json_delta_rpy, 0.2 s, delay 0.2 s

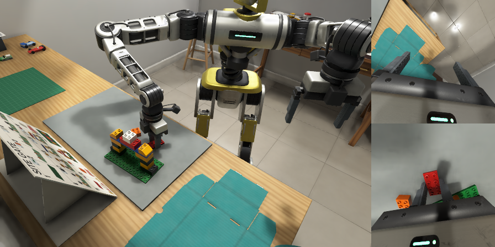R 390 -287 22, 0 0 -100, 72 70 0, 31. L 499 157 286, 0 0 -100, 0 100 0, 110. Base. Camera 991 -116 661, -75 -7 -66, -13 99 3

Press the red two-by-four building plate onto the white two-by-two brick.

{"right": {"position": {"x": -0.2, "y": 0.3, "z": 14.0}, "rotation": {"roll": 0.0, "pitch": 0.0, "yaw": -1.0}, "grip": 0.19}}
